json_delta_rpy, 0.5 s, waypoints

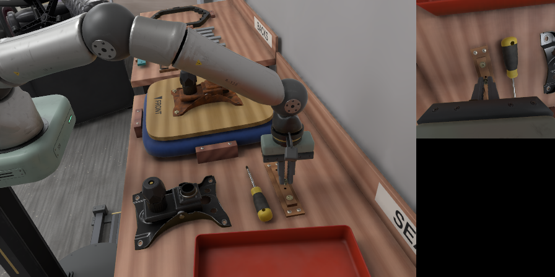R 695 -188 54, 0 0 -100, -99 14 0, 9. Base. Camera 492 -770 624, 4 81 -58, 99 -13 -11

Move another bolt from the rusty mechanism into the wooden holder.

{"arm": {"position": {"x": -0.3, "y": 0.8, "z": -5.6}, "rotation": {"roll": 0.0, "pitch": 0.0, "yaw": 0.1}, "grip": 0.00}, "base": {"forward": 0.0, "left": -0.2, "turn_left": 0.0}}
